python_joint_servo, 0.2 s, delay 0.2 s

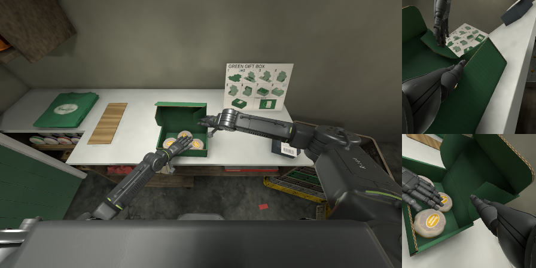R joints 62 34 -86 100 39 -54 46, 522 -44 970, 0 0 -100, 86 52 -1, 23, tips 47 87 62, 22 120 82, 3 125 90, -15 121 82, -33 103 72. L joints 1 27 -31 96 38 -26 -16, 467 97 853, 28 -23 -93, -74 56 -36, 23, tips 46 -89 59, 22 -120 81, 3 -129 86, -15 -121 82, -33 -103 71. Torso joints 862. Base. Head 0 55. Camera 122 -1 1521, 57 0 -82, 0 -100 0
right.servo_j([1.083, 0.593, -1.503, 1.751, 0.688, -0.951, 0.798])
right.gripper.move(0.023)
right.move_thumb(0.047, 0.087, 0.062)
right.move_index(0.022, 0.120, 0.082)
right.move_middle(0.003, 0.125, 0.090)
right.move_ring(-0.015, 0.121, 0.082)
right.move_little(-0.033, 0.103, 0.072)
left.servo_j([0.024, 0.475, -0.539, 1.684, 0.666, -0.461, -0.274])
left.gripper.move(0.023)
left.move_thumb(0.046, -0.089, 0.059)
left.move_index(0.022, -0.120, 0.081)
left.move_middle(0.003, -0.129, 0.086)
left.move_ring(-0.015, -0.121, 0.082)
left.move_little(-0.033, -0.103, 0.071)
torso.move(0.862)
base.move(0.000, 0.000, 0.000)
head.move(0.000, 0.960)

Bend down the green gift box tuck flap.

right.servo_j([1.099, 0.445, -1.485, 1.575, 0.638, -1.010, 0.917])
right.gripper.move(0.024)
right.move_index(0.022, 0.121, 0.081)
right.move_middle(0.005, 0.130, 0.084)
left.servo_j([0.027, 0.466, -0.544, 1.661, 0.651, -0.462, -0.280])
left.gripper.move(0.026)
left.move_thumb(0.047, -0.085, 0.065)
left.move_index(0.022, -0.120, 0.082)
left.move_middle(0.004, -0.129, 0.086)
